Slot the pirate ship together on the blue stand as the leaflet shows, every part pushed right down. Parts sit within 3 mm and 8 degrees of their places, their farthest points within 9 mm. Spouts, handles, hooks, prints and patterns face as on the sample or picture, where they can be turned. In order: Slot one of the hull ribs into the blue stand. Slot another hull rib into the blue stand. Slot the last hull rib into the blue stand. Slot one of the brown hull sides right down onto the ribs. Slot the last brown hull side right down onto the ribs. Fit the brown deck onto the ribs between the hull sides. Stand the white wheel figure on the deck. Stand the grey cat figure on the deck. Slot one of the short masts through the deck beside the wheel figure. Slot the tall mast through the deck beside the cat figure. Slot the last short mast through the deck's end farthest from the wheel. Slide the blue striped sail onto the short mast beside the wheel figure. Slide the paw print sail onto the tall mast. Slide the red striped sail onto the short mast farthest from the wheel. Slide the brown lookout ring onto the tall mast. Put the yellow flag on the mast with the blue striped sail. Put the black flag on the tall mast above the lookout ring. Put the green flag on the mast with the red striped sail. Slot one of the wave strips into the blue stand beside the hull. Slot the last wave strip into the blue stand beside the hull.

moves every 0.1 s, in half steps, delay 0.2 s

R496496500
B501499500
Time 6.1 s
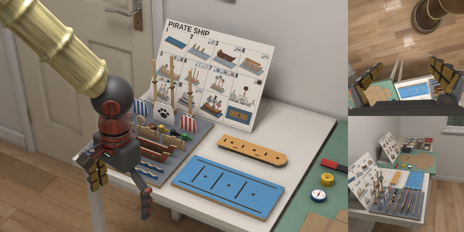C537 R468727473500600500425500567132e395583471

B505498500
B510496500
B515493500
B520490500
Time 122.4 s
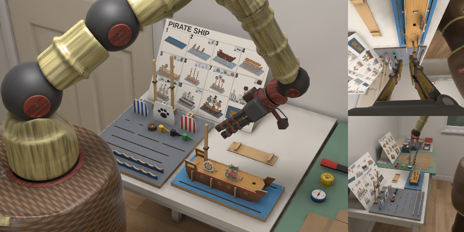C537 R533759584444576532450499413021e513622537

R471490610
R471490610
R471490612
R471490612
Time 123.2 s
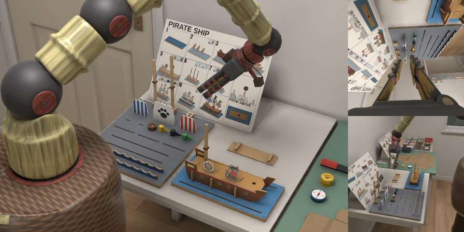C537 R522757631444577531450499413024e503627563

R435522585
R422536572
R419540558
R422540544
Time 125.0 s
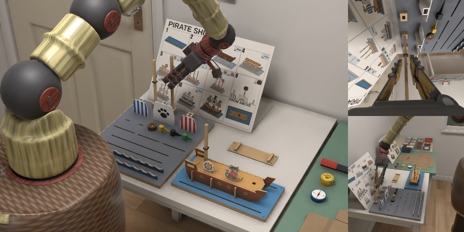C537 R494769660445577532450500414024e488637584

R498496498500500500476
hold
R500496496
hold
hold
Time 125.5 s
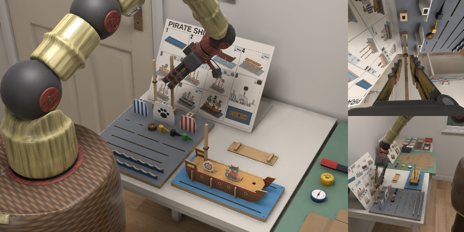C537 R494769661445577532450500414024e488637584

hold
hold
hold
hold
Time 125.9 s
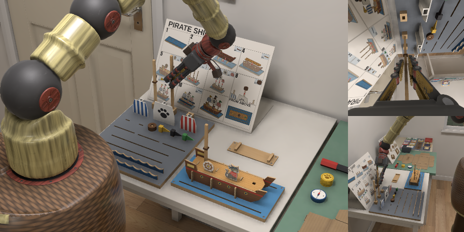C537 R495769660445577532450500414009e488637584

hold
R498490496
R498480496
R500464496
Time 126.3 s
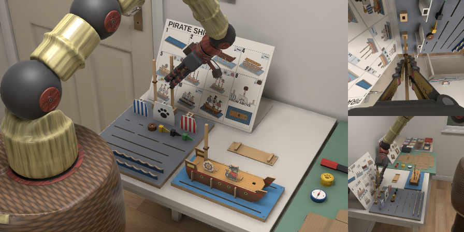C537 R495769660445577532450500414007e488637584

R500450496
R503438490
R508426477
R520428455
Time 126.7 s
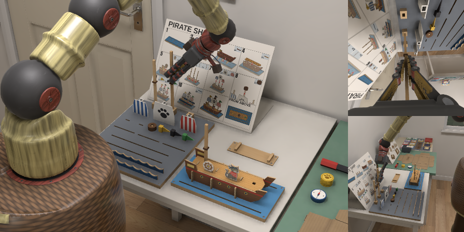C537 R495763660445577532449500414007e487632582

R534444427
R542468405
R546482397
R547490395
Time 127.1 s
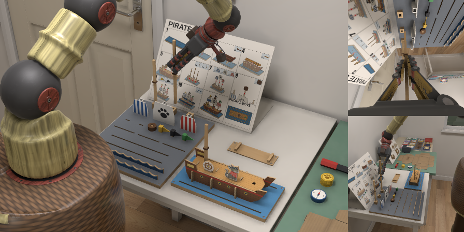C537 R498750652445577532449500414007e487621575

R547494395
R547494395
R545494395
R547492395
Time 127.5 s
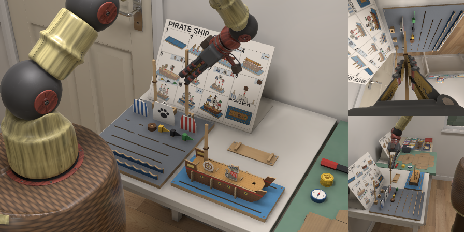C537 R508748631445577533449500414007e493615563

R547492395
R547492395
R545494395
R546494397
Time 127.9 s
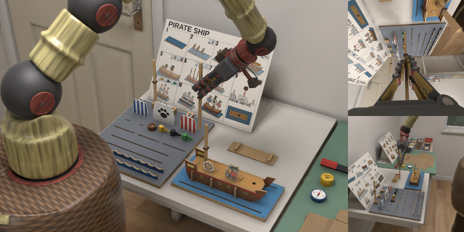C537 R518747610445577533449500414007e499612551

R545494397
R545496397
R545496397
R540504409
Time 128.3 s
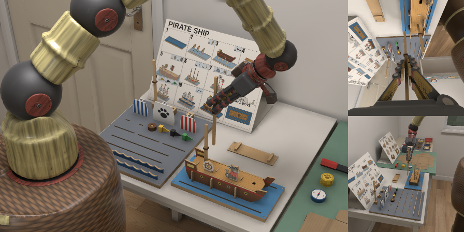C537 R528746589445577533449500414007e505611539

R530520430
R518530455
R508530481
R500522496
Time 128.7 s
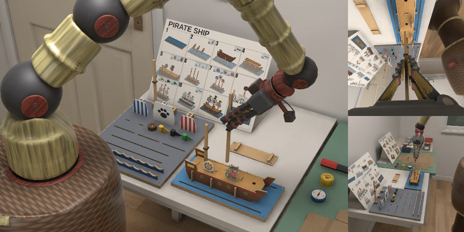C537 R536747570444576533449500414007e510613529

R496510502
R494500500500500500500
hold
hold
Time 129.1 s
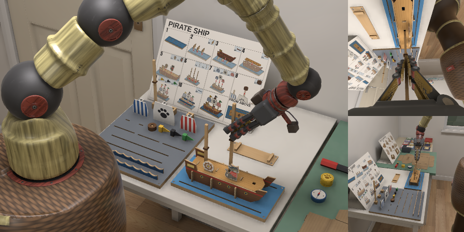C537 R537753568444577532450500414007e512617528

hold
R498498502
R496498504
hold
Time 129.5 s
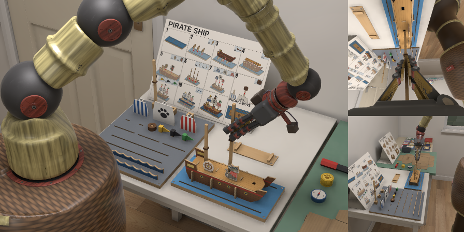C537 R537752567444576532450500414007e513617528

hold
R496496500
hold
hold
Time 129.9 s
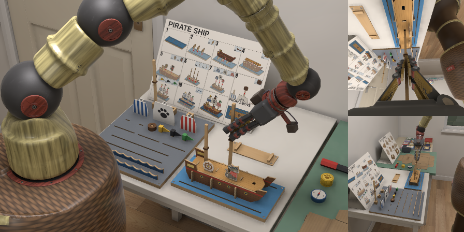C537 R537753568444576532450500414007e512617528

R498504500
R498512500
R496518500
R496518500
R498522500
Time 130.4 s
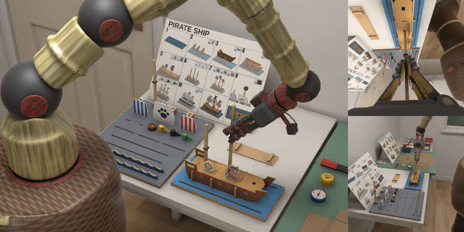C537 R537755568444576532450499414007e513618528

R498530500
R498538500
R496542500
R496538500
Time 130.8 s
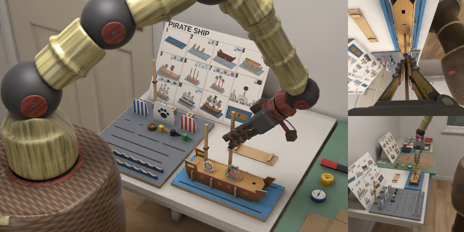C537 R537761568444576532450499414007e515622529

R496530500
R496522500
R492520499498500498500
R492516501
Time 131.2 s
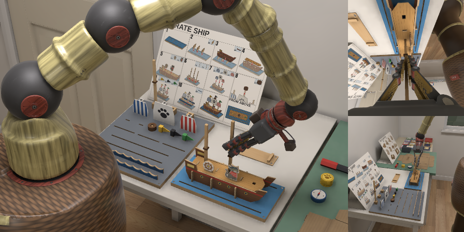C537 R537768568444576532450500414007e518628529

hold
R496502500
R498496498500500500500
R498494498
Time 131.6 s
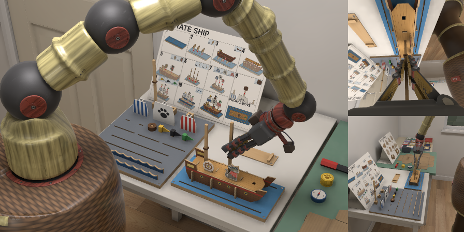C537 R537770568444577532450500414007e518630530

hold
hold
R496494498500500500513
hold
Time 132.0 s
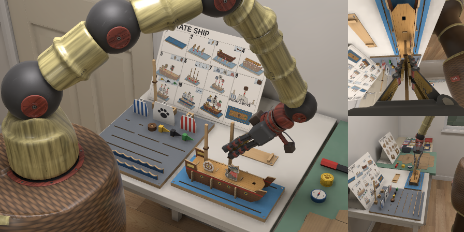C537 R537770568444576532450500414007e518630530

hold
hold
hold
hold
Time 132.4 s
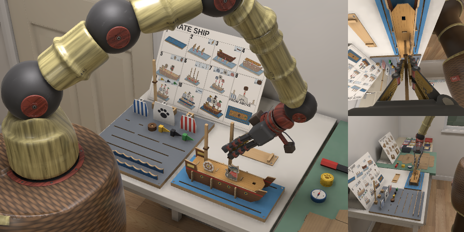C537 R537769568444576532450500414012e518630530

R502494498
R513488491
R530478480
R553466468
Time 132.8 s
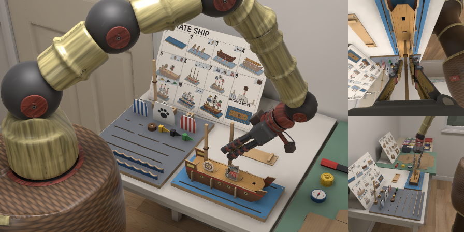C537 R538769568444576532450499414020e518630529

R565454471500500500504
R563444491
R534450529
R490468569
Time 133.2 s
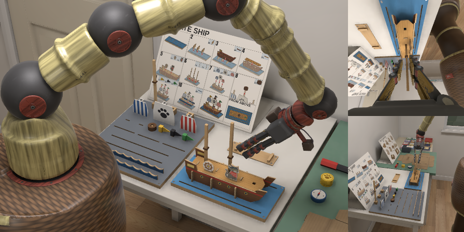C537 R549762562444576532450500414020e520630525

R454486599
R439492607
R441492606
R444490602
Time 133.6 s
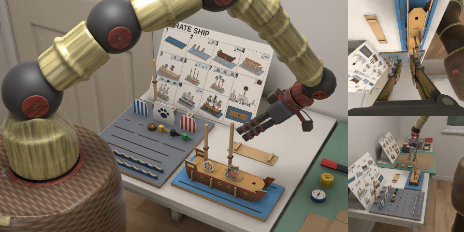C537 R547757577444576532450499414024e517627532

R444492602
R442492602
R441492606
R441492606
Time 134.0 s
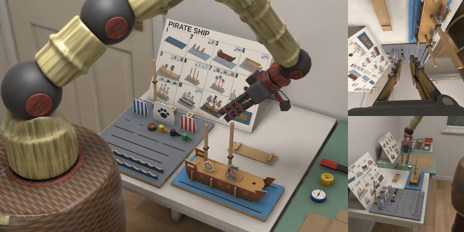C537 R536756599444576532450499413024e511625544

R441492604502500498500
R443492604
R443490604
R442492602
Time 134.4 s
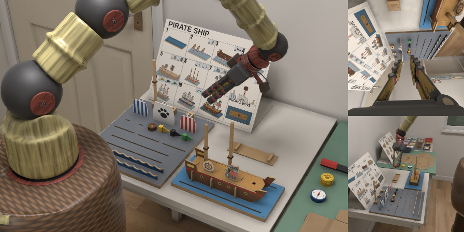C537 R524755621444577532450499413024e504624557

R442494602
R438498599
R432506593
R425520582
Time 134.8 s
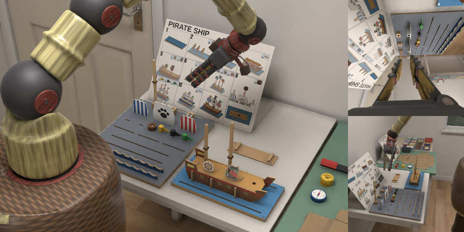C537 R512754642444577532450500413024e496626568

R418532572
R413540561
R414544551
R422544542
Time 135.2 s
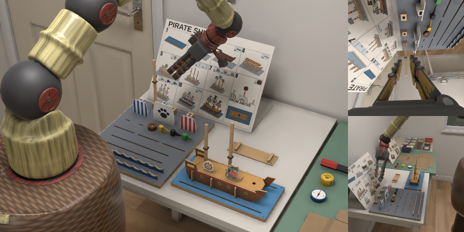C537 R496759660444577531450499413024e487630579

R437534531
R456522521
R475512510
hold
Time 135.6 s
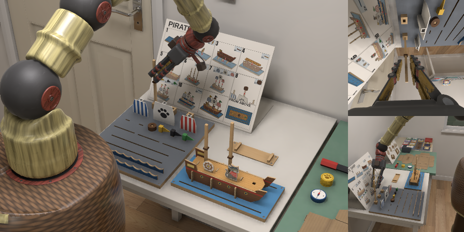C537 R481768669445577532450500413024e480636587

hold
hold
hold
R498496498
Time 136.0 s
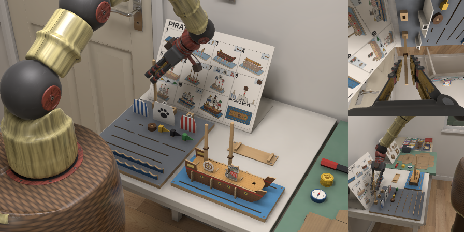C537 R479769670445577532450500414024e478637589

hold
R500496496
hold
Re507506507
R500494496
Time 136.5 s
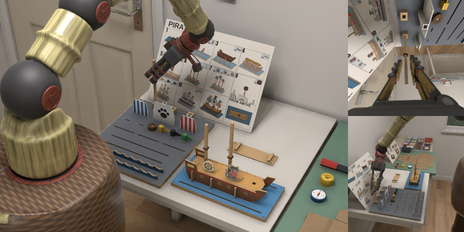C537 R479769670445577532450500414024e478637589

hold
R500496496500500500476
hold
hold
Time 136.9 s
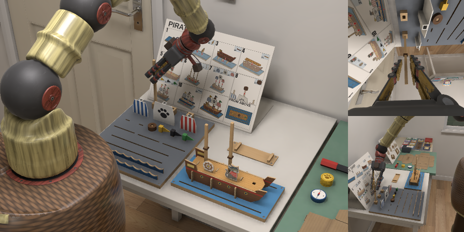C537 R479769669445577532450500414024e478636589

hold
hold
hold
hold
hold
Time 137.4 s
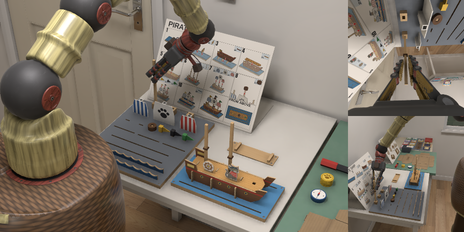C537 R479769669445577532450500414010e479636589

R500494498
R498484498
R498470498
R498454496
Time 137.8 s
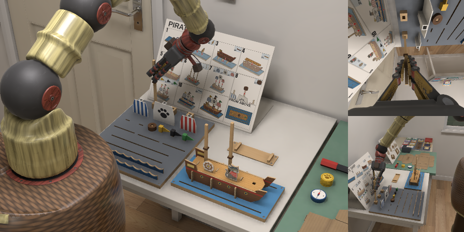C537 R479769669445577532450500414007e479636589

R498440496
R500422494
R505408488
R523410466
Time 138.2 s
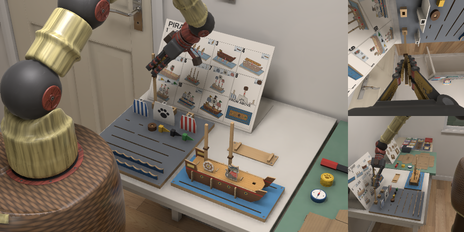C537 R479762669445577532449500414007e477630587

R539424439
R555452416
R564478407
R566496401
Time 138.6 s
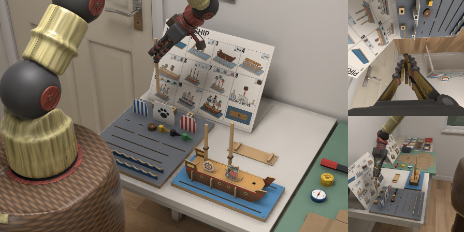C537 R483745663445577533449500414007e477617579

R564498401
R564498401
R562498401
R564498401
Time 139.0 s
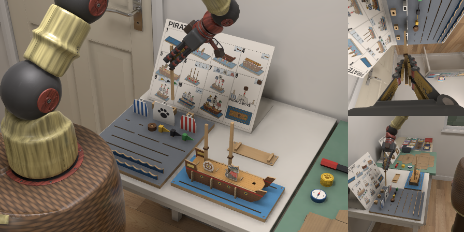C537 R496742644445577533449500414007e484612569

R564500399
R566500399
R566498401
R564498401
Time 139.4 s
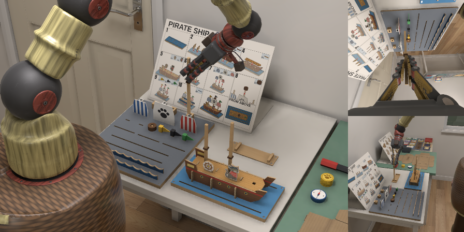C537 R509742624445577533450500414007e492611558

R564498401
R564498401
R564498401
R564498403
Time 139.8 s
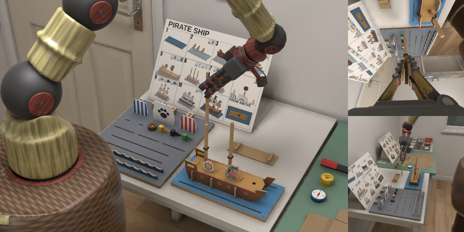C537 R523742604444576533450500414007e499611546

R564498403
R562498403500500500500
R562500403
R562504405
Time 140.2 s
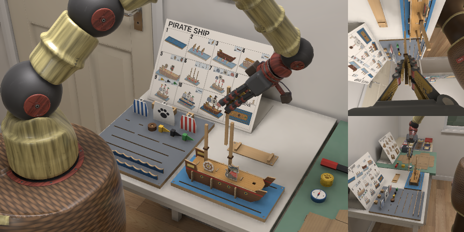C537 R537742584444576533450500414007e507613535

R558512408
R544528429
R528544454
R512546479
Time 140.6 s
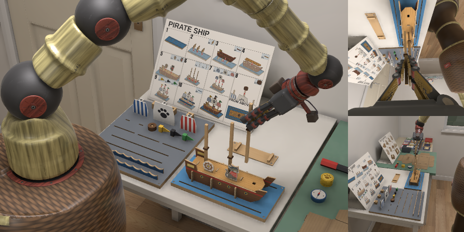C537 R550743564444576533449500414007e514618524

R500534494
R496516500
Re515508507
R496498500
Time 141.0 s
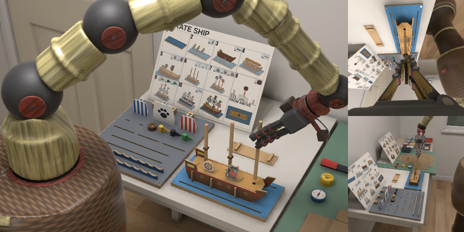C537 R554752558444576533450500414007e518626521

hold
hold
hold
hold
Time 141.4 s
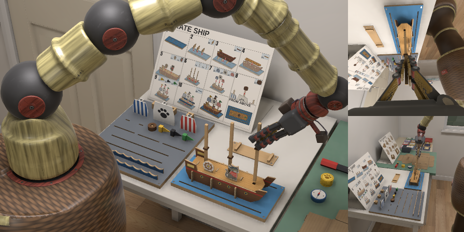C537 R554753558444576533450500414007e519626521

R496496502
hold
hold
hold
R496504500
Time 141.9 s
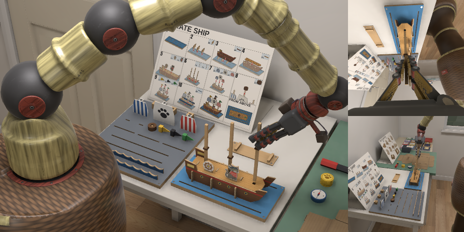C537 R554753558444576533450500414007e519626521

R496514500
R496518500
R498516500
R498522500498500500500
R496532500
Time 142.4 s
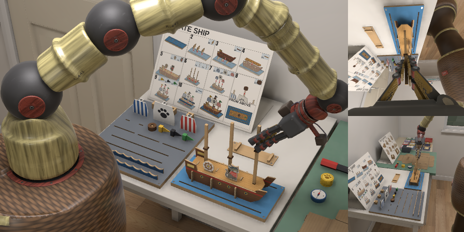C537 R554756558444576533450500414007e519628521

R496540500
R496542500
R496538500
R496528500
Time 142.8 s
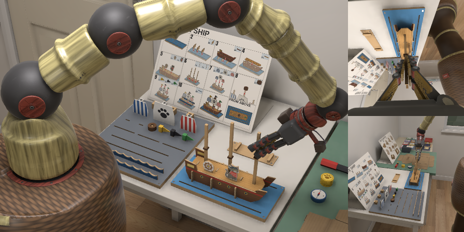C537 R554762558444576532450499413007e521633522

R496520502
R494518502500500498500
R494516502
Re510506505
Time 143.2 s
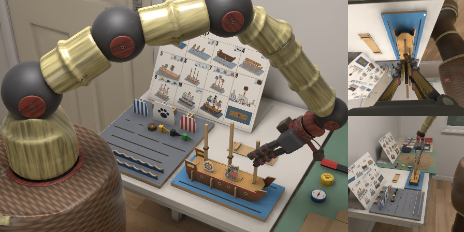C537 R554769558444576532450500414007e523638522

R496500500
R498494498
R498492498
hold
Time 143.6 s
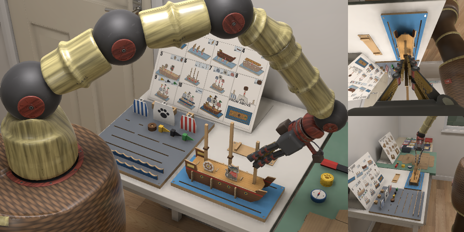C537 R554770558444576532450500413007e524639523

hold
R498492500500500500513
hold
R498492500
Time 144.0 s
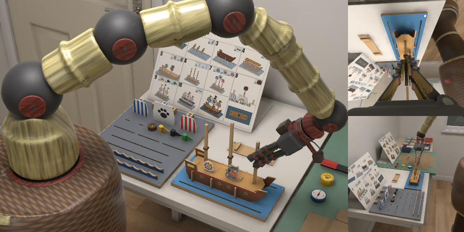C537 R554770558444576532450500413007e524638522

hold
hold
hold
hold
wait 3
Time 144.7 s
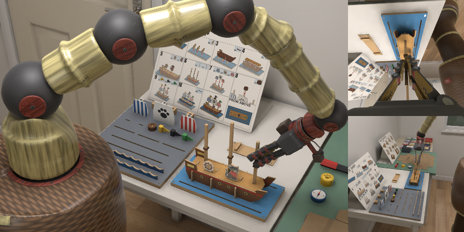C537 R554769558444576532450500413012e524638522

hold
hold
R500494496
R511488491
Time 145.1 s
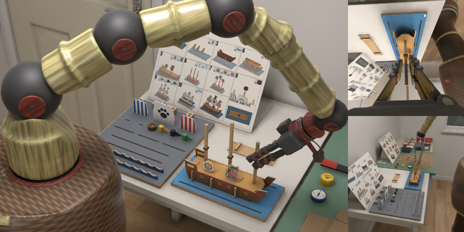C537 R554770558444576532450500413020e524638522

R530478480
R549466468
R566458457
R576450452
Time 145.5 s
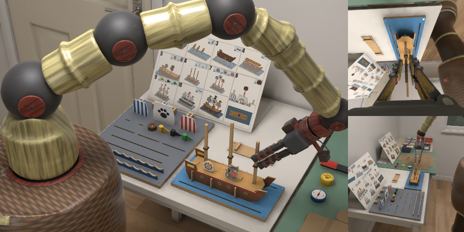C537 R559767556444576532450500414020e524638521

R582448449
R582446449
R576446456500500498507
R569446469498500496500
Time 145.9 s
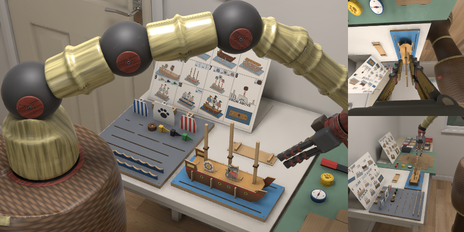C537 R576757545444576532450500414020e527643515

R532460501497500494500
R474486544495500492500
R430506575493500487500
R415512581493500487500
